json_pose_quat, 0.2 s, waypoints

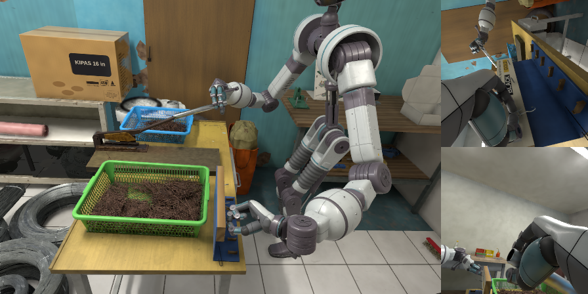R 530 125 292, -11 87 -48, 36 48 80, 23, tips 22 37 152, 30 80 154, 6 81 154. L 528 672 129, 92 -5 -39, 0 99 -11, 0, tips 25 -44 133, 28 -68 135, 9 -56 80. Base. Camera 634 1310 816, -8 -85 -53, -100 5 8
{"right": {"position": [0.530, 0.125, 0.292], "rotation": [0.139, -0.133, -0.849, -0.492], "gripper": 0.023, "thumb": [0.022, 0.037, 0.152], "index": [0.030, 0.080, 0.154], "middle": [0.006, 0.081, 0.154]}, "left": {"position": [0.528, 0.672, 0.129], "rotation": [0.550, -0.031, 0.833, -0.048], "gripper": 0.000, "thumb": [0.025, -0.044, 0.133], "index": [0.028, -0.068, 0.135], "middle": [0.009, -0.056, 0.080]}, "base": [0.000, 0.000, 0.000]}

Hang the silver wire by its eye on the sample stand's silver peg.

{"right": {"position": [0.531, 0.124, 0.293], "rotation": [0.140, -0.133, -0.851, -0.488], "gripper": 0.009, "thumb": [0.021, 0.040, 0.152]}, "left": {"position": [0.527, 0.672, 0.126], "thumb": [0.025, -0.047, 0.132], "index": [0.028, -0.065, 0.134]}}
